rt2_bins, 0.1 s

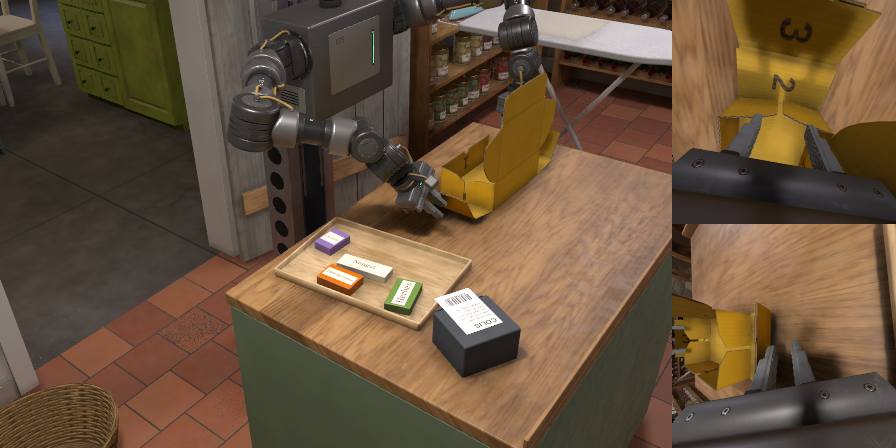R 563 -225 54, 33 57 -75, 23 -82 -52, 20. L 562 144 85, 2 -5 -100, 100 -4 3, 59. Base. Camera 1315 -1428 920, -56 63 -54, 76 65 -4

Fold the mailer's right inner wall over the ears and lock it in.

0 128 128 128 128 128 128 208 128 128 128 128 128 128 118 128 128 128
